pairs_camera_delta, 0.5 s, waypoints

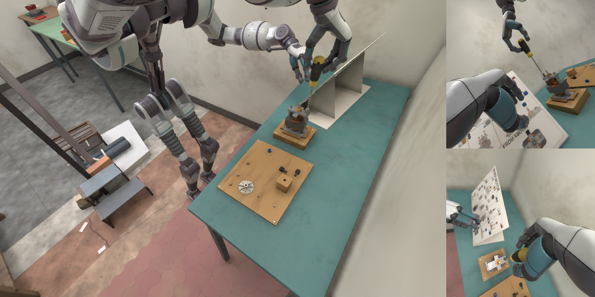R 303 -272 679, -15 65 75, 99 9 12, 40, tips 21 28 153, 34 88 154, 9 88 154. L 374 -323 965, 31 93 20, -19 -15 97, 40, tips 21 -28 153, 30 -89 155, 6 -89 154. Base. Camera 1524, -12 -64 -76

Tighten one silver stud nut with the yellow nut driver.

R: position x=+2 y=+1 z=-1 rotation rx=-5.6 ry=-33.8 rz=-40.0 grip=-1 thumb thumb_x=+0 thumb_y=+0 thumb_z=+0 index index_x=+0 index_y=+1 index_z=+0 middle middle_x=+0 middle_y=+0 middle_z=+0 | L: position x=+1 y=+0 z=-2 rotation rx=-0.3 ry=+0.4 rz=-0.4 grip=+1 thumb thumb_x=+0 thumb_y=+0 thumb_z=+0 index index_x=+0 index_y=+0 index_z=+0 middle middle_x=+0 middle_y=+1 middle_z=+0 | base forward=-1 left=+0 turn_left=+0.0
